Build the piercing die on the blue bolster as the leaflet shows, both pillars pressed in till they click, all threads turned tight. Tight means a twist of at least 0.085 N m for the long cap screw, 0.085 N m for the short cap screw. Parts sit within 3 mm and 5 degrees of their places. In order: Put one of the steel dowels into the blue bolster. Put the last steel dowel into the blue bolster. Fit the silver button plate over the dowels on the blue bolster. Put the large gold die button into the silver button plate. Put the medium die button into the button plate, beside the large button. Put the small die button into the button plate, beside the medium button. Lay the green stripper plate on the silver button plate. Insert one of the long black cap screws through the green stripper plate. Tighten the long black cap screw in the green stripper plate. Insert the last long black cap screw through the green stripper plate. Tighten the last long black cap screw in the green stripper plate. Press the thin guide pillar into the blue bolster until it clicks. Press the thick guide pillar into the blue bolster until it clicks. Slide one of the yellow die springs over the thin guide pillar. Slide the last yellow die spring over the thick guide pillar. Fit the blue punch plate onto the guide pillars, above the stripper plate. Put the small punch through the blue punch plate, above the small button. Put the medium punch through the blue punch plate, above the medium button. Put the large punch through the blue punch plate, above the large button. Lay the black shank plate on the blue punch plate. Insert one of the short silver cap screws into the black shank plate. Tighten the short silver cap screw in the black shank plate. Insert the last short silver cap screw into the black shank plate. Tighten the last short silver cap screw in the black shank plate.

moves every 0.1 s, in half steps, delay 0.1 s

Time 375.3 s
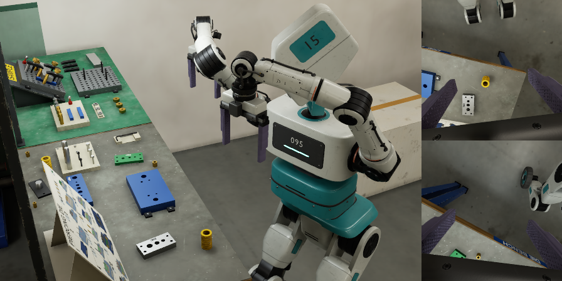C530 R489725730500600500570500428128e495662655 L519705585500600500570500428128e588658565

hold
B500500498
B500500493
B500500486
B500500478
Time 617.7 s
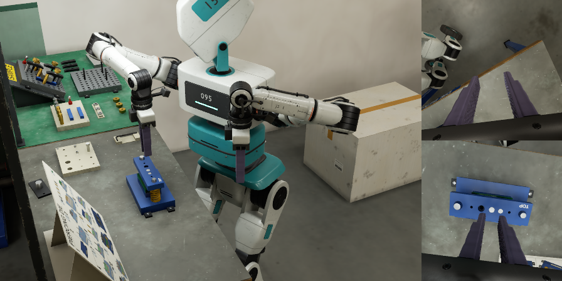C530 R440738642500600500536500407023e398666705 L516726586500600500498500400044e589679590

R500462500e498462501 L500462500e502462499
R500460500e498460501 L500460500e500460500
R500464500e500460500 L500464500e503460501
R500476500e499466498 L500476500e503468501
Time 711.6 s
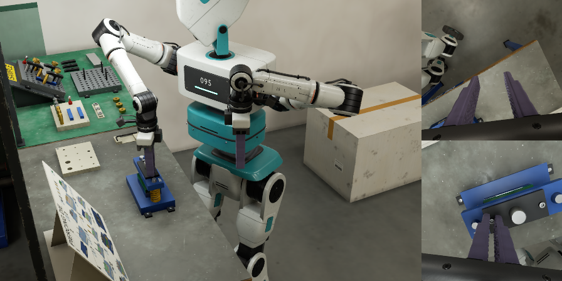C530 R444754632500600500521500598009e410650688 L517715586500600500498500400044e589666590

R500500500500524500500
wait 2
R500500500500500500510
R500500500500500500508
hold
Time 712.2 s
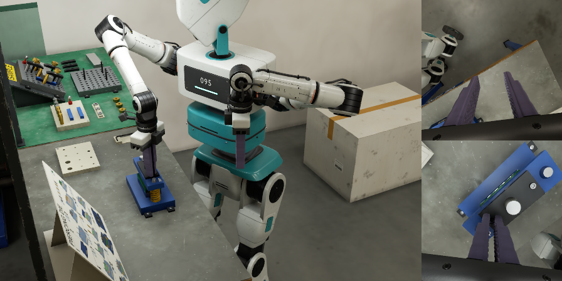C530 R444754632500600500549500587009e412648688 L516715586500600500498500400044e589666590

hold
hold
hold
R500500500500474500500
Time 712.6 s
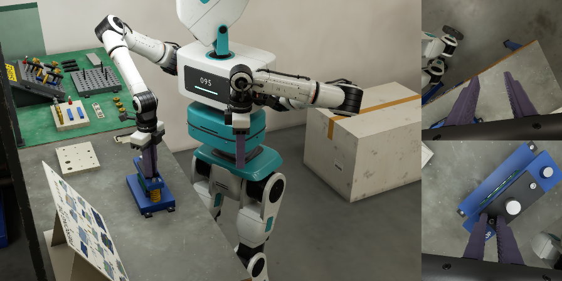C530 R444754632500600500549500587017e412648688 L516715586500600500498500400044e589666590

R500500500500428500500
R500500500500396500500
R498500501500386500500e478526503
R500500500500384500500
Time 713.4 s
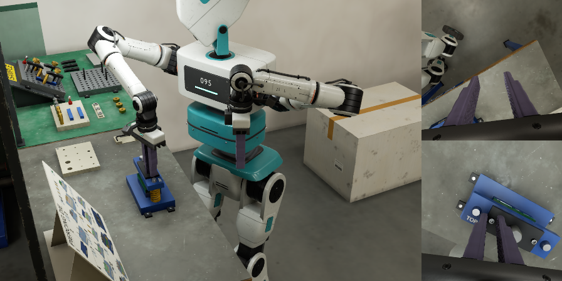C530 R444754632500600500426500568017e404658689 L516715586500600500498500400044e589666590

R500500500500384500500e487522502
R500500500500384500500
R500500500502384499500
R500500500500384500500e491518501
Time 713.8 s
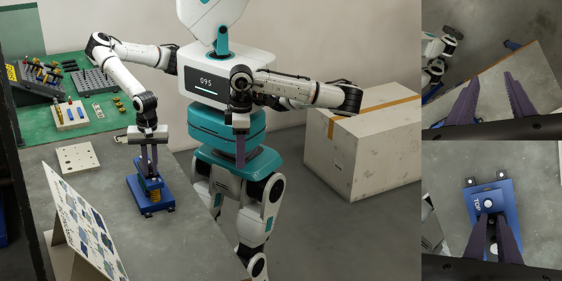C530 R444754632500600500401500487017e401663689 L516715586500600500498500400044e589666590

R500500500500384500500
R500500500500384500500
R500500500502384499500
R500500500502384499500e493516500
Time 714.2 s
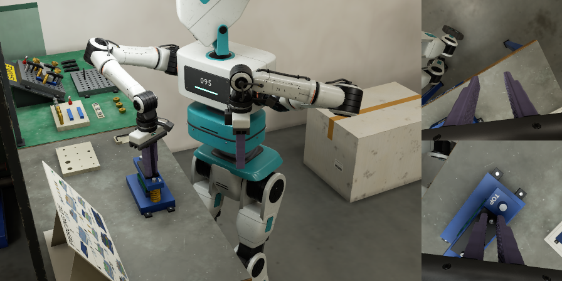C530 R444754632499600500447500415017e399668689 L517715586500600500498500400044e589666590

R500500500500384500500
R500500500500384500500
R500500500500384500500
R500500500500384500500e497512499
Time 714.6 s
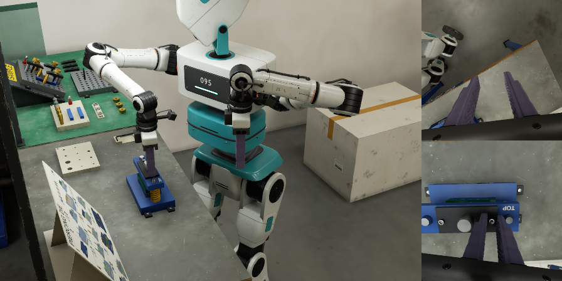C530 R444754632500600500531500405017e397672689 L517715586500600500498500400044e589666590

R500500500500384500500
R500500500500384500500
R500500500500384500500
R500500500500384500500e499510498
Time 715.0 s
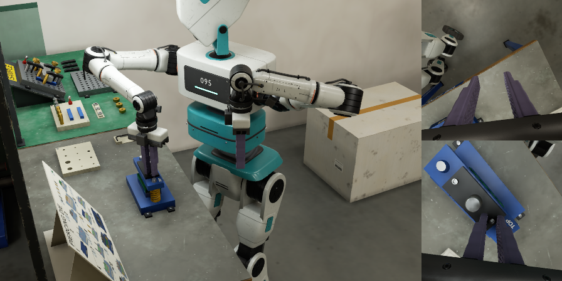C530 R444754632500600500593500463017e396675690 L517715586500600500498500400044e589666590

R500500500500384500500
R500500500500410500483
R500500500501456502500
hold
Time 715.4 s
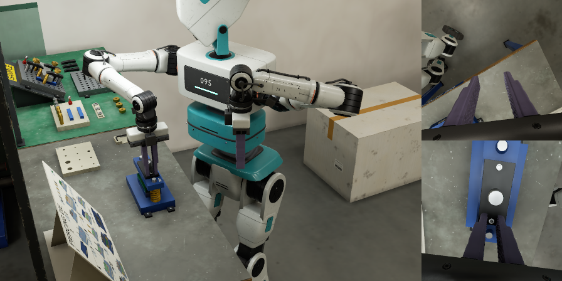C530 R444754632500600500591500541017e395678690 L517715586500600500498500400044e589666590

R502500499500500500500
R500500500
hold
R500500500500526500500
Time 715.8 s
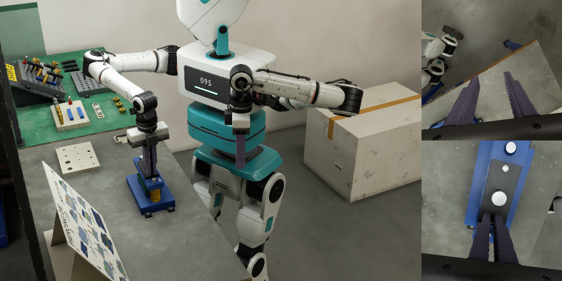C530 R444754632500600500589500545008e396678689 L516715586500600500498500400044e589666590

R500500500500572500500
R500500500500606500500e504484499
R500500500500616500500
R500500500500616500500
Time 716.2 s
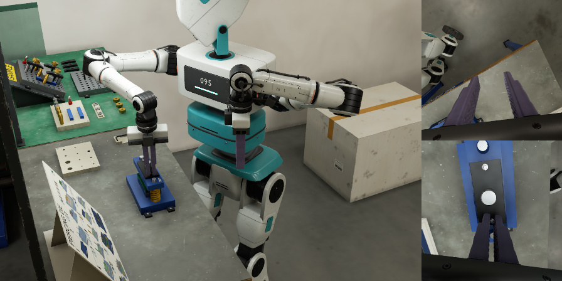C530 R444754632500600500600500500008e396676689 L516715586500600500498500400044e589666590

R500500500500616500500
R500500500500616500500e506480501
R500500500500616500500
R500500500500616500500
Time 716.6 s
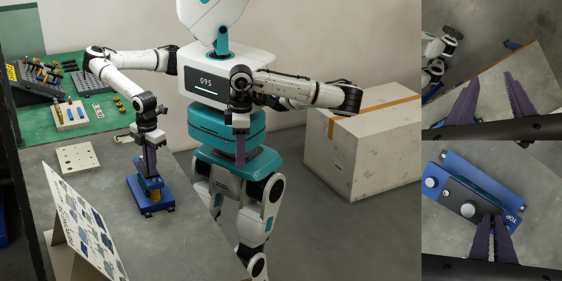C530 R444754632500600500564500423008e397673690 L516715586500600500498500400044e589666590

R500500500500616500500
R500500500500616500500e507478500
R500498500501616502500
R500498500501616502500
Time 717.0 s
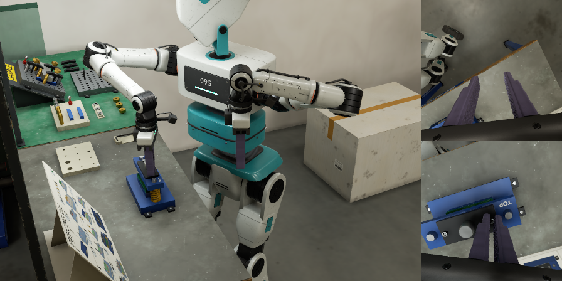C530 R444754632500600500482500402008e398669690 L516715586500600500498500400044e589666590

R500498500500616500500
R500498500500616500500e508476502
R500498500498616501500
R500498500498616501500
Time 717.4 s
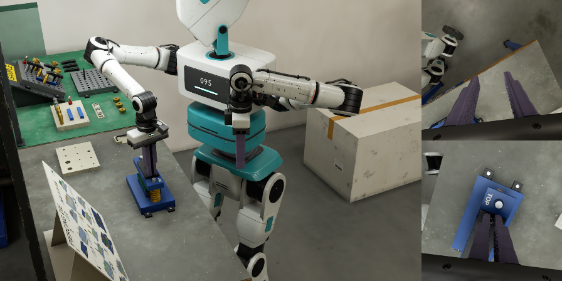C530 R444754632500600500413500450008e400665689 L516715586500600500498500400044e589666590

R500498500500618500500
R500498500500618500500e516472499
R500498500500618500500
R500498500500618500500
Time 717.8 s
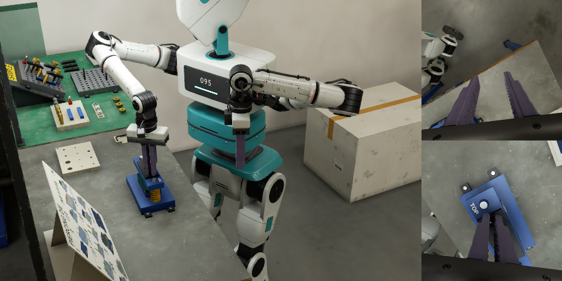C530 R444754632500600500406500535009e402660689 L516715586500600500498500400044e589666590

R500500500500616500500
R500500500501616502500e525466498
R501500502501618502500
R500500500500618500500
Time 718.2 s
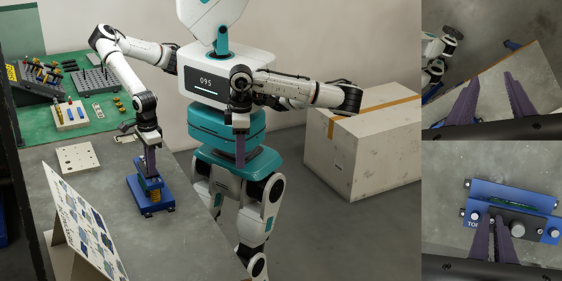C530 R444754632500600500466500594009e406654689 L516715586500600500498500400044e589666590

R498500501500616500500
R498498501500590500500
R500498500500544500500
hold
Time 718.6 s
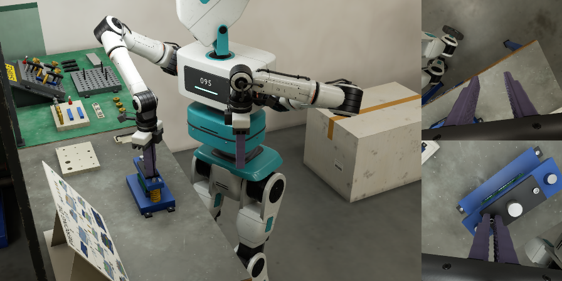C530 R444754632500600500544500590008e412648689 L516715586500600500498500400044e589666590

hold
R500498500
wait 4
R500496500500502500510
hold
hold
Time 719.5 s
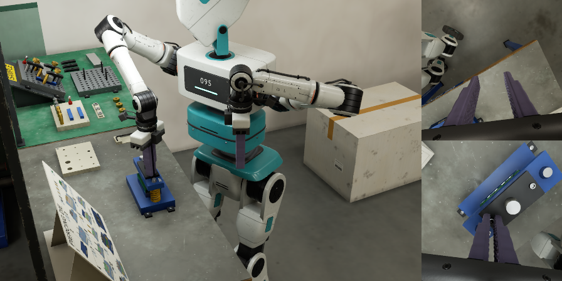C530 R444754632500600500549500587008e412648689 L516715586500600500498500400044e589666590

hold
hold
R501502502
hold
hold
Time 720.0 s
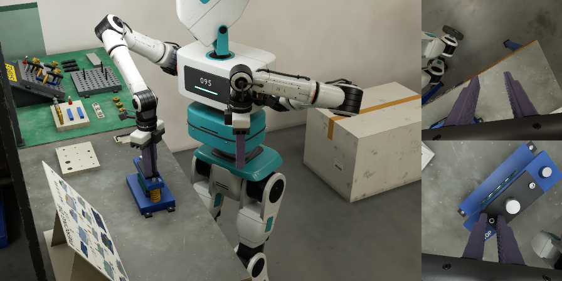C530 R444753632500600500550500587018e412647689 L516715586500600500498500400044e589666590

hold
hold
hold
R500502500
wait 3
R500494500
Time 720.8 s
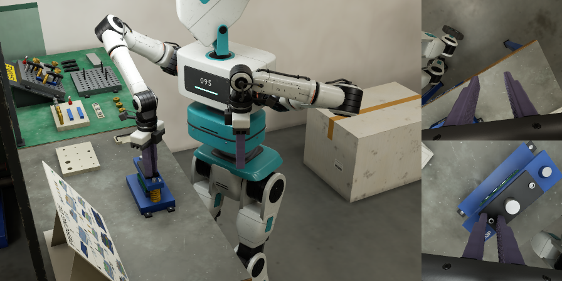C530 R444754632500600500550500587018e412648689 L516715586500600500498500400044e589666590

R498484501500500500522
R490458510
R479436522
R457440544
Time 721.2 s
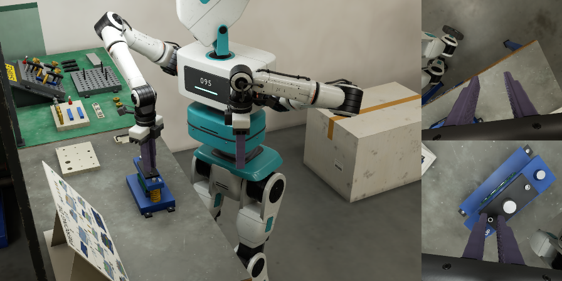C530 R442747634500600500550500587018e411646691 L517715586500600500498500400044e589666590

R438460566
R426482577
R426498579
R426504579503498501500e451532596
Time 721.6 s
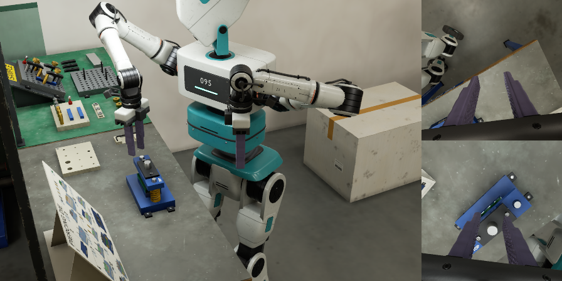C530 R429740648500600499549501587040e404643710 L516715586500600500498500400044e589666590

R424506580e440564601
R423508579e443584604
R423508579e458588606
R423506579e474586604
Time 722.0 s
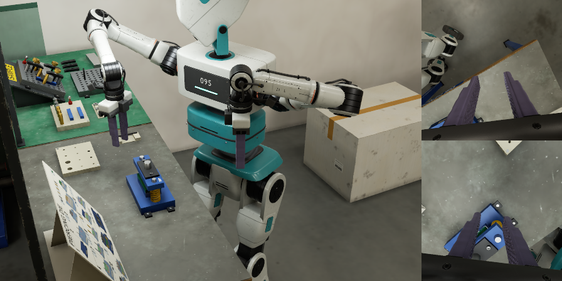C530 R412741665501600499549500587040e392655733 L516715586500600500498500400044e589666590

R421506580e489582602
R421508580
R423508579
R423506579
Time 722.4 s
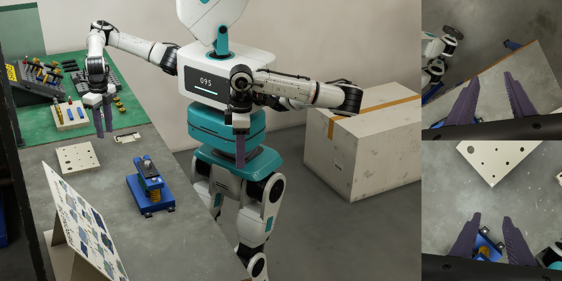C530 R396743683501600499549500587040e389673756 L516715586500600500498500400044e589666590

R425506578
R439504563
R457502544
R477502523
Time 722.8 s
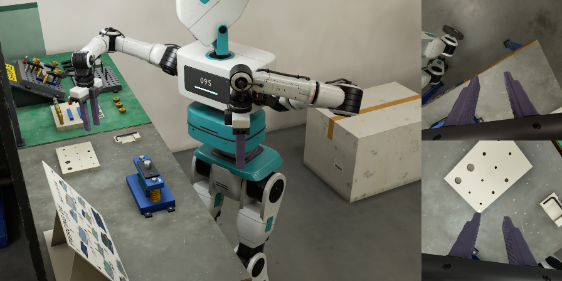C530 R382744697501600499549500587040e394685770 L516715586500600500498500400044e589666590

hold
R498500501
hold
hold
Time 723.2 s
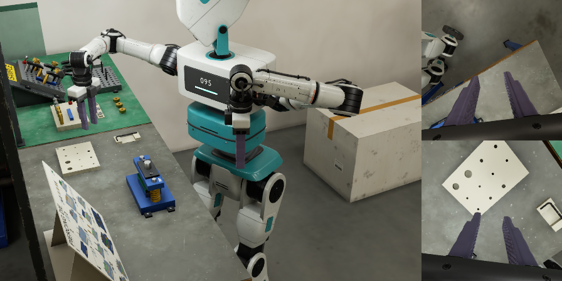C530 R380744699500600500549500587040e395687772 L516715586500600500498500400044e589666590

hold
hold
hold
hold
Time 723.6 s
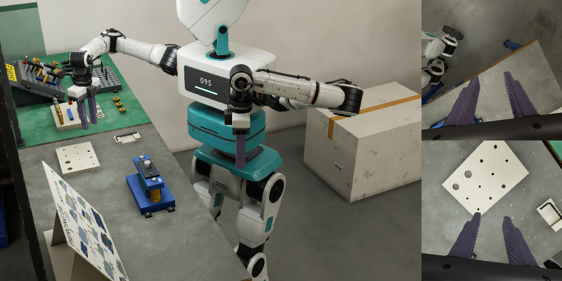C530 R380744699500600500549500587040e395687772 L516715586500600500498500400044e589666590

hold
hold
hold
hold
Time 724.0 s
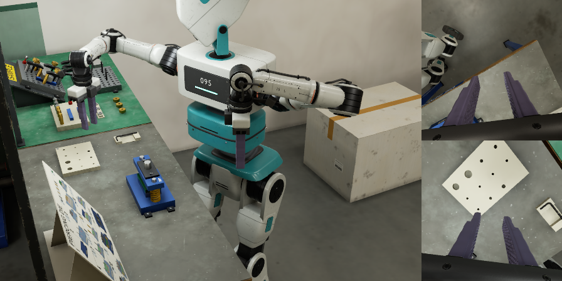C530 R380744699500600500549500587040e395687772 L516715586500600500498500400044e589666590

done
